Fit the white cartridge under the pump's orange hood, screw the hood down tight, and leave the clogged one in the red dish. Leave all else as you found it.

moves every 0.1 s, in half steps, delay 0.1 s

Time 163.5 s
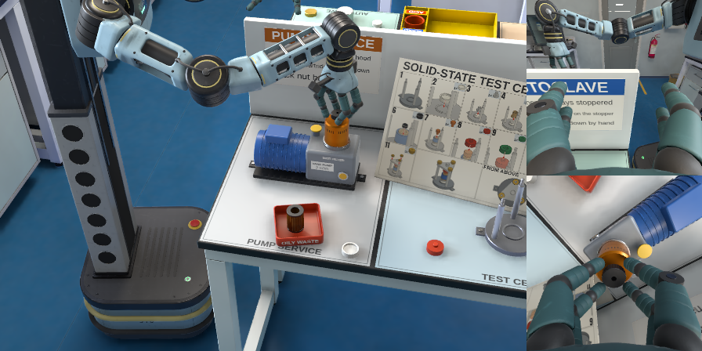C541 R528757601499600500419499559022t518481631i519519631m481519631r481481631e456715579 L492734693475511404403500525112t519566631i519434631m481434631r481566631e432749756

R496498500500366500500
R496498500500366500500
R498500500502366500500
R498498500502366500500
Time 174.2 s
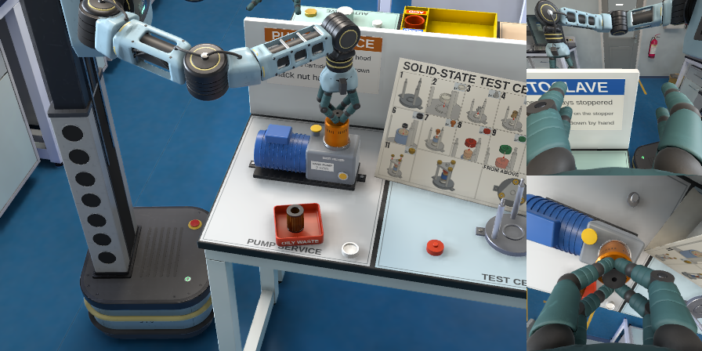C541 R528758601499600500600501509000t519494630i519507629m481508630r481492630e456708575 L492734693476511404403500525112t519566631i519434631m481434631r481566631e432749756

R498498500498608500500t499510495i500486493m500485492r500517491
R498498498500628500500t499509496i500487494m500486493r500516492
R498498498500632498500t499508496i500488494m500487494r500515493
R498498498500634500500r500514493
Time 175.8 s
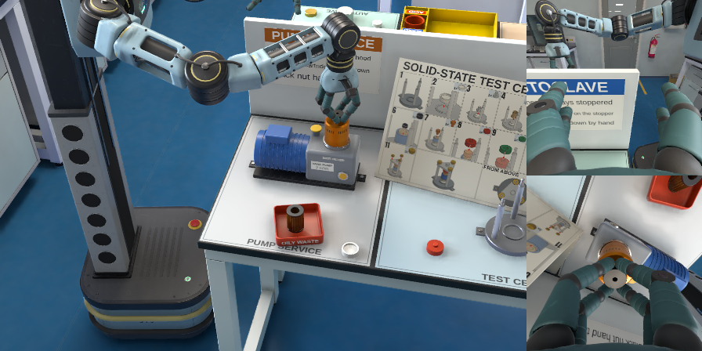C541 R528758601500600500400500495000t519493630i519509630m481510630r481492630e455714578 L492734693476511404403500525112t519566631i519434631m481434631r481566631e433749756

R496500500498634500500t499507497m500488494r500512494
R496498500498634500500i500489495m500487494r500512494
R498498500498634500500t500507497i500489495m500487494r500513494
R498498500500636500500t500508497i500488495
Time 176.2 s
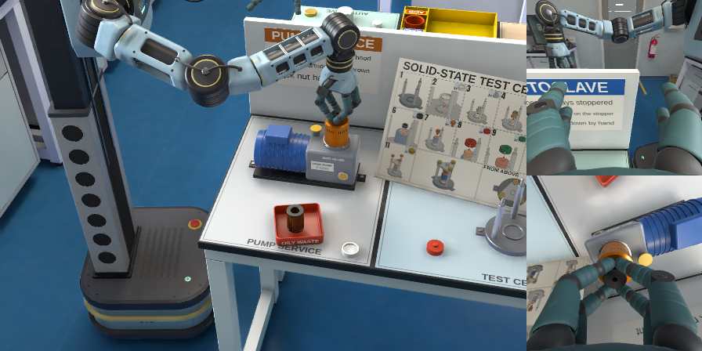C541 R528758601500600500422500562000t519494630i519508629m481510630r481493630e455716579 L492734693475511404403500525112t519566631i519434631m481434631r481566631e432749756

R498498500500636500500
R498498500500634500500t499507497i500489495
R498498500500634500500t499506497i500491496m500489495r500511495
R498498500500634500500t499504498i500493497m500491496r500509496
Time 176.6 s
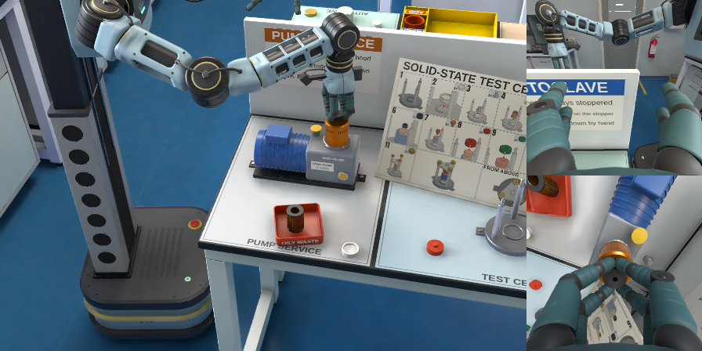C541 R528758601500600500503500600000t519494630i519508630m481510630r481493630e455718580 L492734693475511404403500525112t519566631i519434631m481434631r481566631e433749756

R498498500500634500500t499503498i500494497m500493497r500507497e502518520
R498498500500634500500t499497500i500501499m500499499r500500499
R500500500500610500500t499490501i500508501m500507501r500492501
R500498500498566500500t500489501i500510502m500509501r500489501
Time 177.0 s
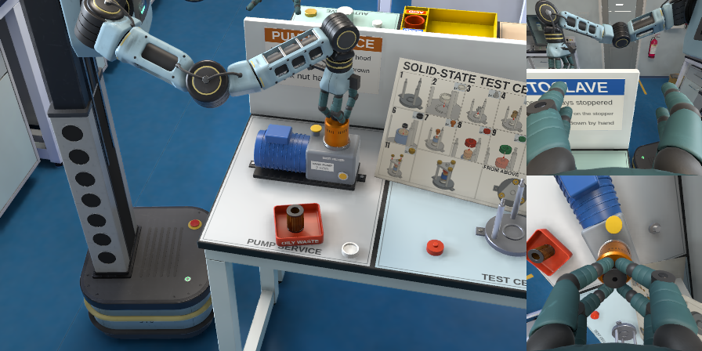C541 R528758601500600500567500574002t519491630i519509629m481511630r481491630e455720582 L492734693475511404403500525112t519566631i519434631m481434631r481566631e433749756

R498498498498528500500t500490501i500511502m500509501r500489501
Rm500505500r500493500
R496500500t500499500i500503500r500498500
hold
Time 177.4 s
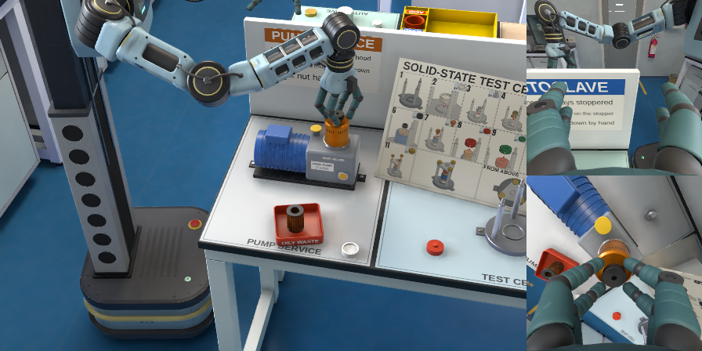C541 R528758601499600500581501559023t519480631i519520631m481519631r481480631e456721584 L492734693475511404403500525112t519566631i519434631m481434631r481566631e433749756

R496500500502476500500i500499500
R498498500502432500500
R498498500500392500500m500499500
R498498500500372500500
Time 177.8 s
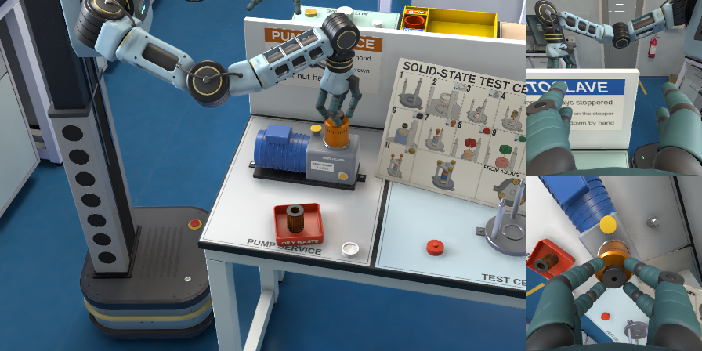C541 R528758601499600500557500582022t519481631i519519631m481520631r481481631e455720582 L492734693476511404403500525112t519566631i519434631m481434631r481566631e432749756

R498498500500368500500
R496498500502366500500
R496498498502366500500
R496498500502366500500
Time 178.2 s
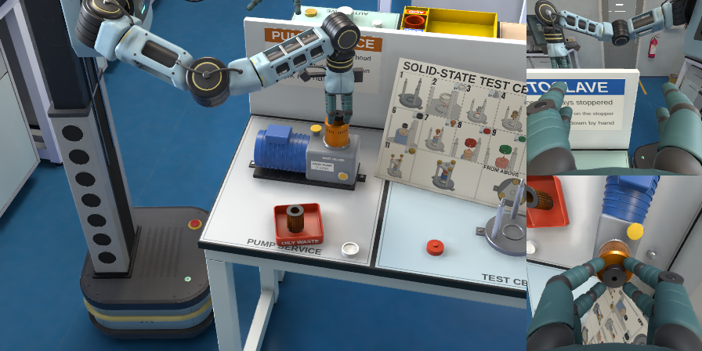C541 R528758601499600500479500598022t519481631i519519631m481519631r481481631e455717580 L492734693475511404403500525112t519566631i519434631m481434631r481566631e432749756

R498498500502366500500
R498498500500366500500
R498500500500366500500
R496498500500366498500
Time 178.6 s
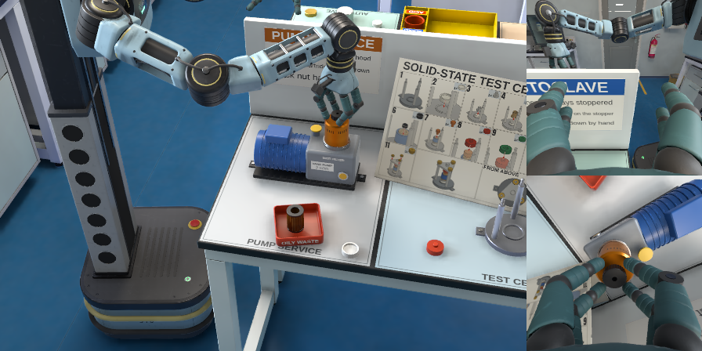C541 R528758601499600500414500551022t519481631i519519631m481519631r481481631e456715579 L492734693475511404403500525112t519566631i519434631m481434631r481566631e432749756

R496498500502366500500e500494498
R496498498502366500500
R498498500502366500500
R498498500502366500500
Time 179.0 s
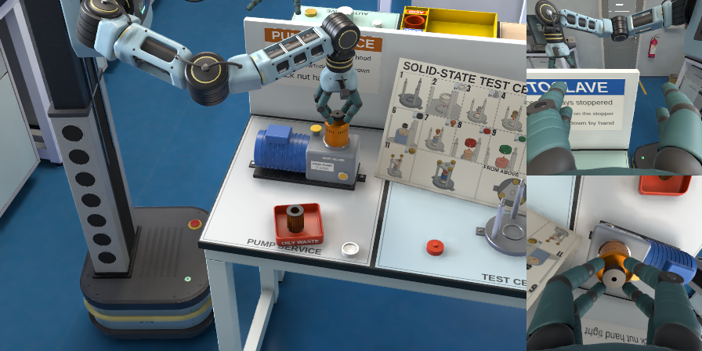C541 R528758601499600500402499482022t519481631i519519631m481519631r481481631e456714578 L492734693475511404403500525112t519566631i519434631m481434631r481566631e432749756

R498498500500366500500
R496500500500366498500
R496498500502366498500
R496498498502366500500
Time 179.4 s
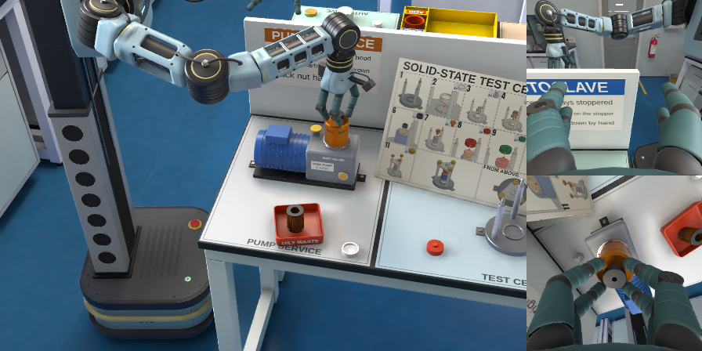C541 R528758601500600500447500415022t519481631i519519631m481519631r481481631e456712577 L492734693475511404403500525112t519566631i519434631m481434631r481566631e432749756

R496498498500366500500
R498500500500366500500
R498498500502366500500
R498498500502366500500
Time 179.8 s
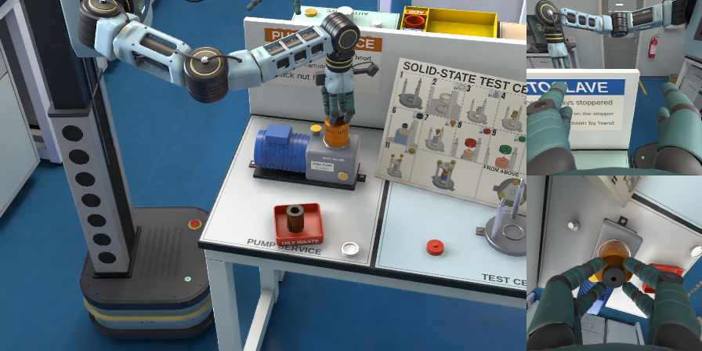C541 R528758601500600500526500403022t519481631i519519631m481519631r481481631e456710576 L492734693475511404403500525112t519566631i519434631m481434631r481566631e432749756

R498498500502366500500
R496498500500366500500
R496498500500366500500t500505500i500495500m500496500r500505500
R496500500500366500500e502500504
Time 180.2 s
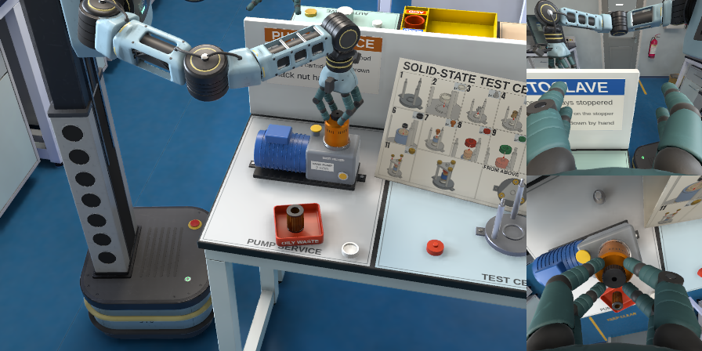C541 R528758601500600500588500453022t519481631i519519631m481519631r481481631e456708575 L492734693475511404403500525112t519566631i519434631m481434631r481566631e432749756

R498500500502390500500t500505500i500495500m500496500r500506500
R498500500502434500500t500505500i500495500m500496500r500506500
Rt500505500i500495500m500496501r500505500
Rm500496501
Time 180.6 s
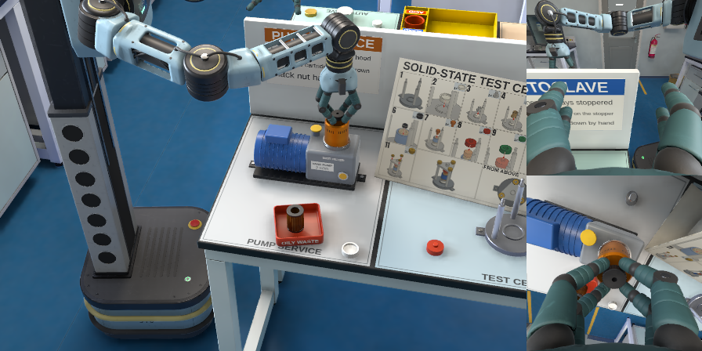C541 R528758601500600500600500510009t519488631i519513631m481514631r481487631e456708575 L492734693475511404403500525112t519566631i519434631m481434631r481566631e433749756

Rt500503499i500495498m500496499r500506498
Rt500508496i500486494m500488494r500515493
R498498500500524500500t500512494i500481490m500482491r500520490
R498498500498568500500t500510495i500484492m500485492r500517491
R496496500498606500500t500510495i500484491m500484492r500518491
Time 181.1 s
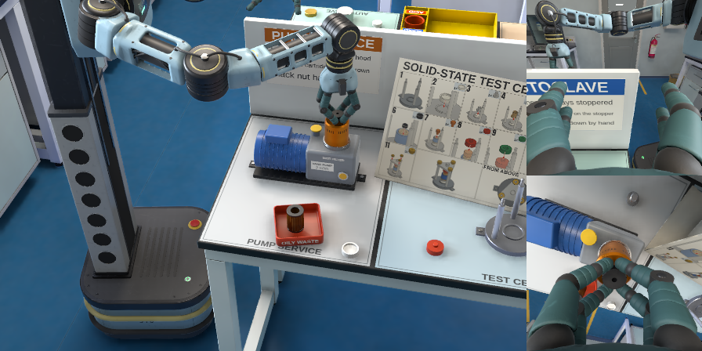C541 R528758601500600500600500508000t519492630i519508630m481509630r481492630e456708575 L492734693475511404403500525112t519566631i519434631m481434631r481566631e433749756

R496496500500626500500t499511495i500483491m500483491r500518490
R496496500500632500500i500481490m500481490r500520489
R496496500500634500500t499511495r500520489
R496496500498634500500
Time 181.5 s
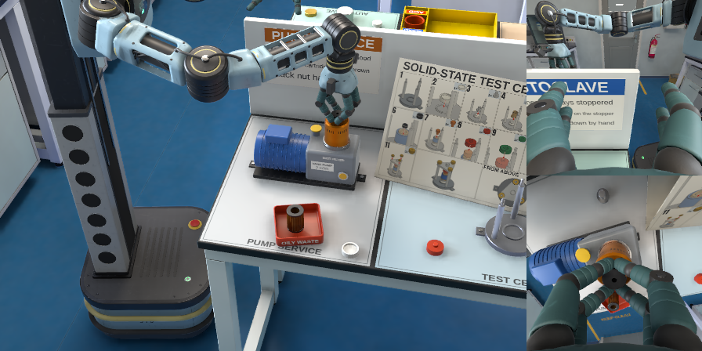C541 R528758601499600500581501442000t519493629i519507629m481509630r481493630e456709575 L492734693475511404403500525112t519566631i519434631m481434631r481566631e432749756

R496496500498634500500m500482491r500519490
R496496500498634500500t499510495i500483491m500483491r500518490
R496496500498634500500i500484492m500484492r500517491
R496496500498634498500t499509496i500485492r500516491e503514510
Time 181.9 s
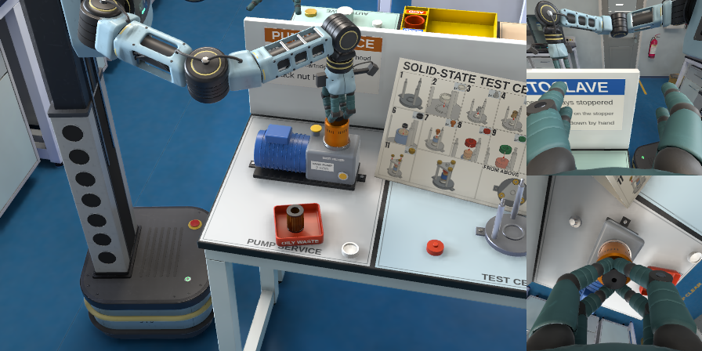C541 R528758601499600500502500400000t519493629i519506629m481509630r481493630e456710576 L492734693475511404403500525112t519566631i519434631m481434631r481566631e432749756

R496496500498634498500m500485492r500516492
R496496500500634500500
R496496500500634500500m500485493
R496496500500636500500i500486493m500486493r500515492
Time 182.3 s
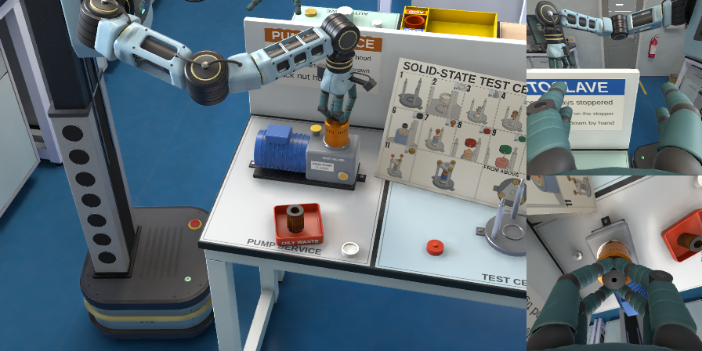C541 R528758601500600500436500423000t519493629i519507630m481509630r481493630e455712577 L492734693475511404403500525112t519566631i519434631m481434631r481566631e432749756

R496496500498636500500t499508496
R496496500498634500500r500515493
R496496500498634500500t499508497i500487494m500487494r500514493
R496496500500634500500
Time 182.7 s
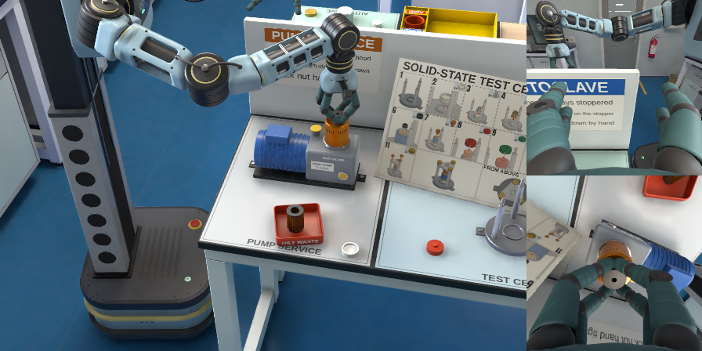C541 R528758601500600500400500495000t519493629i519507630m481509630r481493630e455714577 L492734693475511404403500525112t519566631i519434631m481434631r481566631e432749756

R496496500500634500500
R498496500500634500500i500488494m500488494r500513493e503512516
R498496500500634500500t499506497i500490495m500489495r500511494
R496496500500634500500t499505498i500491496m500491496r500510496
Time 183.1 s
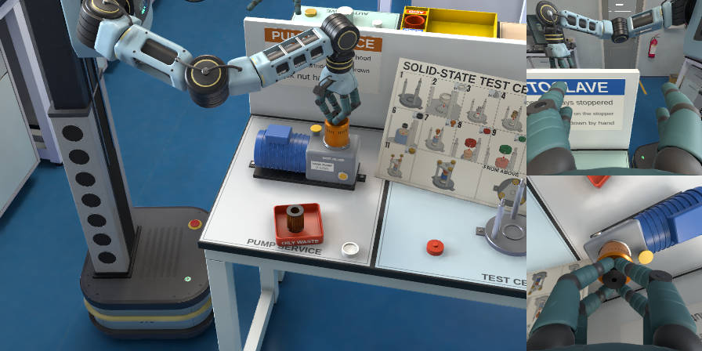C541 R528758601500600500428500570000t519493630i519507630m481509630r481493630e455716578 L492734692475511404403500525112t519566631i519434631m481434631r481566631e432749756

R496496500498634500500i500492496m500492496r500509496
R498496500498634500500t500504498r500509496
R498496500500634500500i500493497m500492497r500508496
R498496500500634500500t500503498i500494497m500494497r500507496e502514518
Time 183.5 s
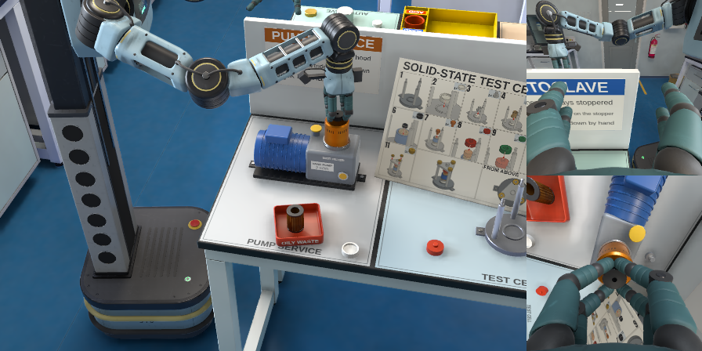C541 R528758601500600500502500600000t519492630i519508630m481510630r481492630e455718580 L492734692475511404403500525112t519566631i519434631m481434631r481566631e432749756

R498496500500634500500t499497500i500501499m500500499r500499499
R498498500500610500500t499491501i500508500m500507500r500492500
R498496500500566500500t499490501i500511501m500509501r500490501
R496496500500528500500t500490501i500511501m500508501r500490501
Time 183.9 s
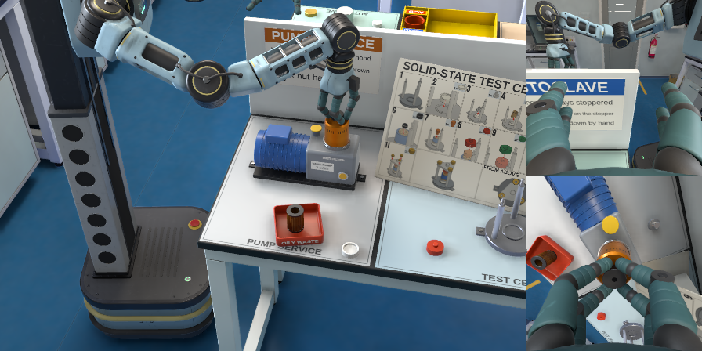C541 R528758601500600500576500565008t519487630i519511630m481513630r481488630e455721583 L492734693475511404403500525112t519566631i519434631m481434631r481566631e432749756

Rt500496501
Rt500499500i500502500m500502500r500497500
hold
R498500498500474500500r500501500
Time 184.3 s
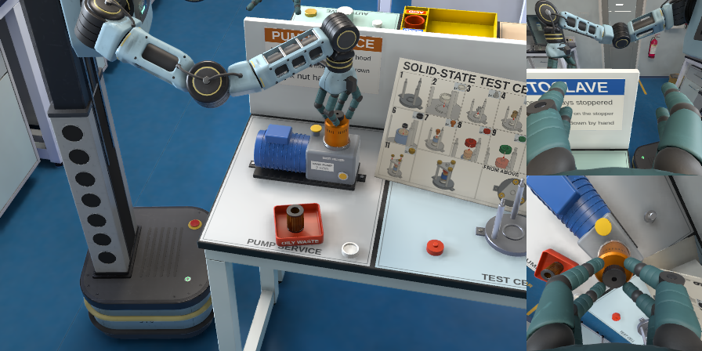C541 R528758601500600500580500560023t519480631i519520631m481519631r481480631e455721583 L492734693475511404403500525112t519566631i519434631m481434631r481566631e432749756

R498500498500432500500
R498500500500392500500
R498498500500374498500
R496498500500368498500
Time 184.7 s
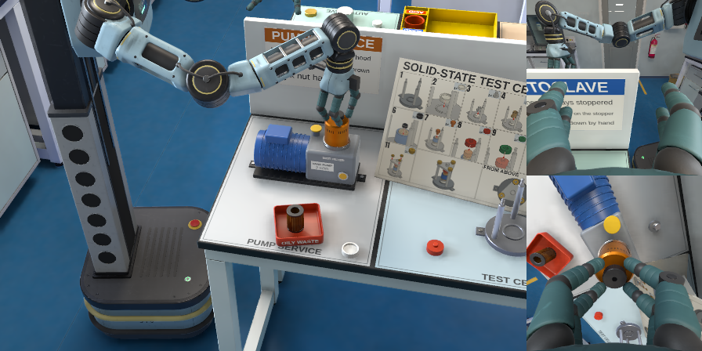C541 R528758601499600500548500588022t519481631i519519631m481519631r481481631e455719581 L492734693475511404403500525112t519566631i519434631m481434631r481566631e432749756

R496498498502366500500
R498498500502366500500
R498500500500366500500
R498498500500366500500
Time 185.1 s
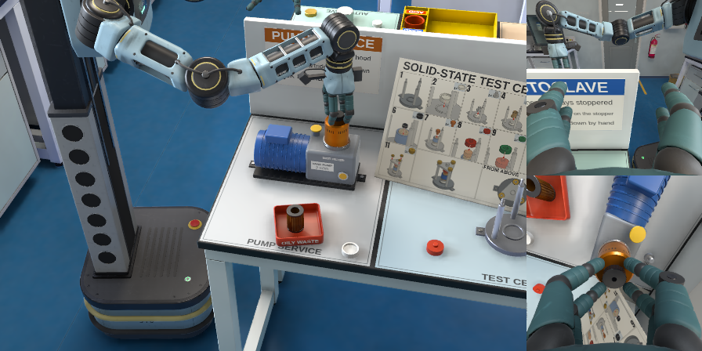C541 R528758601500600500468500595022t519481631i519519631m481519631r481481631e455716579 L492734693475511404403500525112t519566631i519434631m481434631r481566631e432749756

R496498500500366500500e502492500
R496498500500366500500
R496500500500364500500
R498498498502364500500
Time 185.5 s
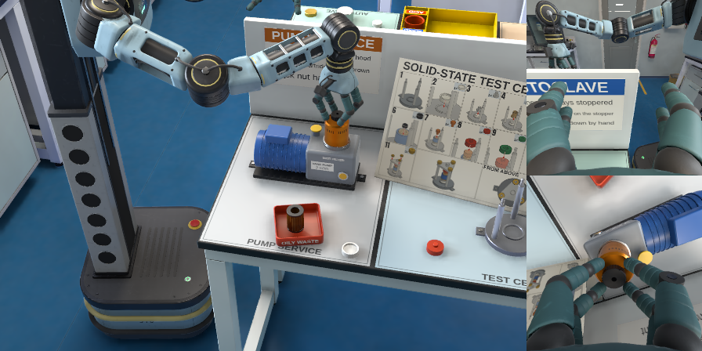C541 R528758601500600500414500550022t519481631i519519631m481519631r481481631e455715579 L492734693476511404403500525112t519566631i519434631m481434631r481566631e432749756

R498498498502366500500
R498498498502366500500
R496500500500366500500
R496498500500366500500
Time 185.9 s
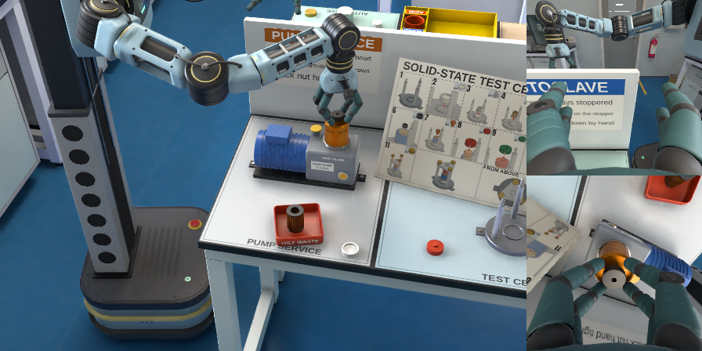C541 R528758601499600500404499471022t519481631i519519631m481519631r481481631e455713577 L492734693475511404403500525112t519566631i519434631m481434631r481566631e432749756

R498498500502366498500
R498498500502366500500
R498500500502366500500
R496500500502366500500
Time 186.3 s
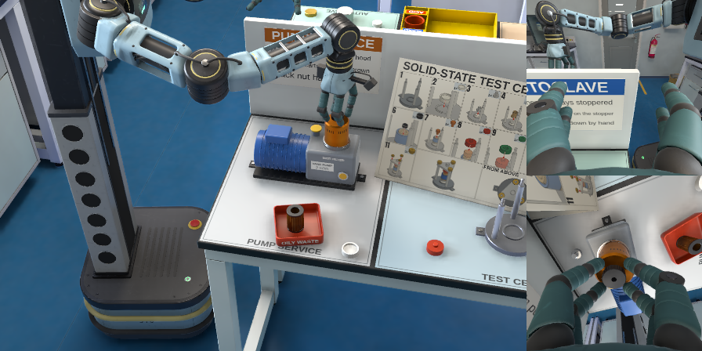C541 R528758601499600500457500410022t519481631i519519631m481519631r481481631e455711576 L492734693475511404403500525112t519566631i519434631m481434631r481566631e432749756

R498498500502366500500
R498498500502366500500e500496502
R498498500500366498500
R496500500500366498500
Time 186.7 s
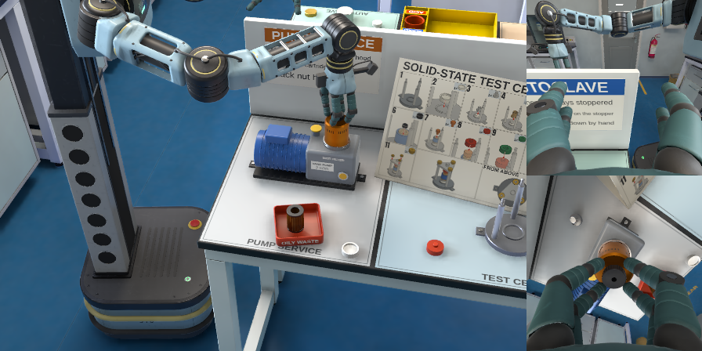C541 R528758601499600500546500411022t519481631i519519631m481519631r481481631e456709576 L492734693475511404403500525112t519566631i519434631m481434631r481566631e432749756

R496498498500366500500
R496498498502366500500t500505500i500495500m500496500r500505500
R498498500502366500500
R498500500500390500500t500505500m500496500r500505500
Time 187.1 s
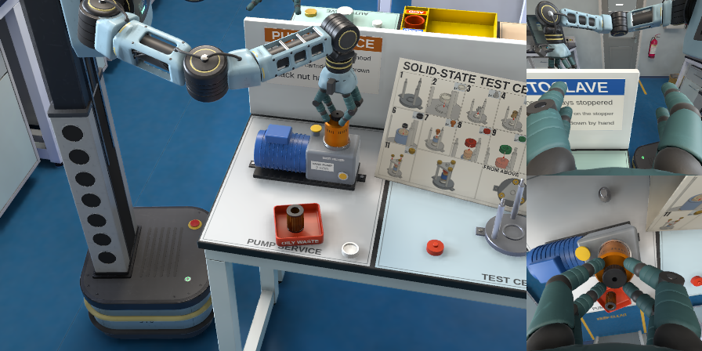C541 R528758601500600500593500464020t519482631i519518631m481519631r481482631e455708575 L492734693475511404403500525112t519566631i519434631m481434631r481566631e432749756

R498500500500434500500t500505500i500495500m500496500r500505500
R498498500500472500500t500505500m500496500r500505500
Ri500495500m500496500
Rt500499500m500496500
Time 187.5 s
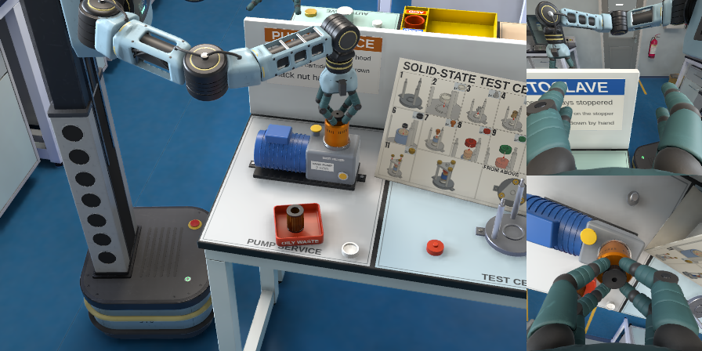C541 R528758601500600500599500513008t519489631i519513631m481513631r481489631e455707575 L492734693475511404403500525112t519566631i519434631m481434631r481566631e432749756

Rt500504498i500494497m500495498r500507497
R498500500500524500500t500509496i500488494m500490495r500513494
R496500500500566500500t500512495i500484492m500486493r500517492
R496498500500602500500r500515493
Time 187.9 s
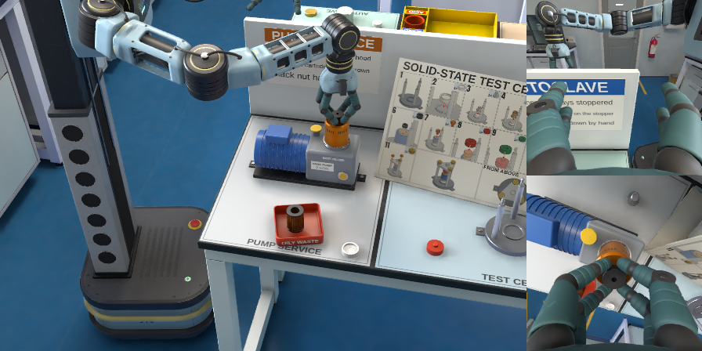C541 R528758601500600500600500509004t519490630i519510630m481510630r481491631e456708575 L492734693475511404403500525112t519566631i519434631m481434631r481566631e433749756

R498496500500620500500t500510496i500485494m500486494r500515493
R498496500498626500500t500511495i500483492m500484493r500516492
R498496500498628500500t500513494i500481490m500483491r500518490e501512510
R498496500500628500500m500483491r500519489
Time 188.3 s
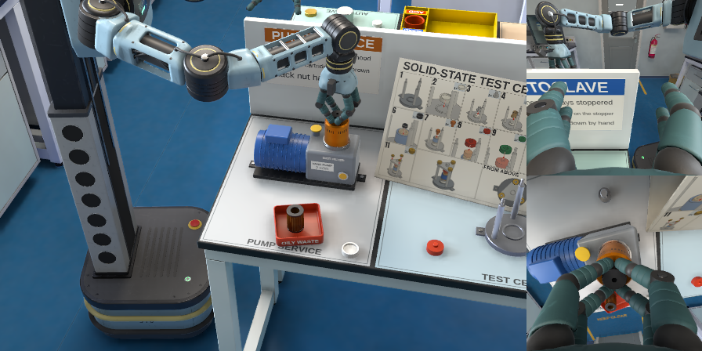C541 R528758601499600500584500446000t519492630i519508630m481508629r481493630e456708575 L492734693475511404403500525112t519566631i519434631m481434631r481566631e432749756

R496496500500628500500
R496496500498628500500t499511495i500484492m500485493r500517491
R498496500498628500500t499510495i500485492m500486493r500516492
R498496500498628500500t499509496i500486493m500487494r500515493
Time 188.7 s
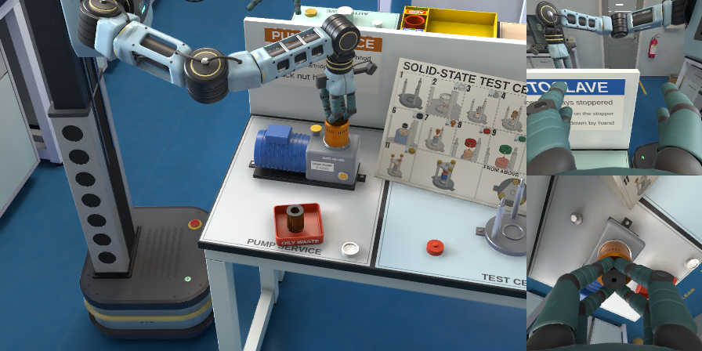C541 R528759601499600500521500402000t520493630i519508630m481508629r481494630e455710576 L492734693476511404403500525112t519566631i519434631m481434631r481566631e432749756

R498496498500628498500i500487494m500488494r500514493
R498496498498628500500
R498496498498628500500t499508497i500488495m500489495r500513494
R498498498498628500500i500489495m500490495r500512494
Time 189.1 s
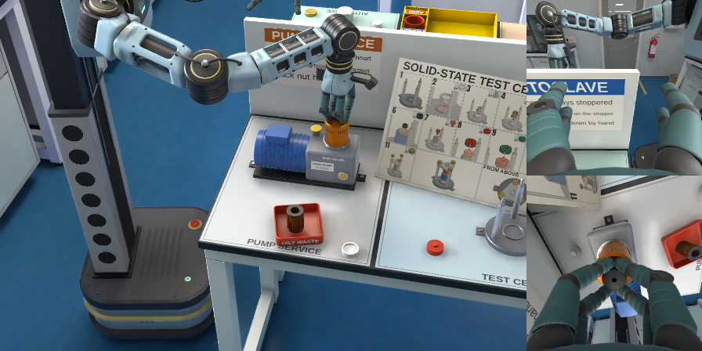C541 R528758601499600500438500422000t519492630i519508630m481508630r481493630e456712577 L492734693476511404403500525112t519566631i519434631m481434631r481566631e432749756

R496498498500630500500t499507497i500489495m500490496r500511495
R496498498500630500500i500490495m500491496r500510495e501514510
R496498498500628500500t499505498i500492496m500493497r500508496
R496498498498628500500i500493497r500507497
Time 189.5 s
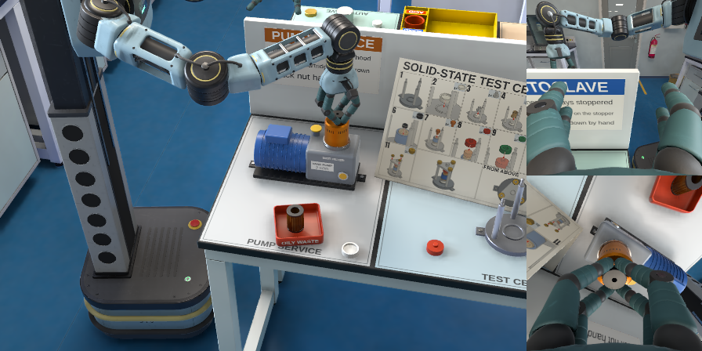C541 R528758601500600501402500479000t519492630i519508630m481509630r481493630e455713577 L492734693476511404403500525112t519566631i519434631m481434631r481566631e432749756

R496498498498628500500m500494497
R496498498498628500500
R496498498500628500500
R496498500500628500500
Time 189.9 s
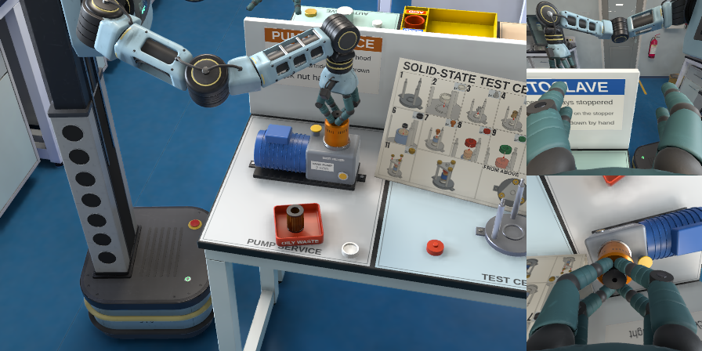C541 R528759601500600500416500554001t519491631i519508630m481511630r481494630e455715578 L492734693475511404403500525112t519566631i519434631m481434631r481566631e432749756

R496498500500630500500
R496498500500606500500
R496498500500566500500i500496498m500492497r500503498
Rt500505498
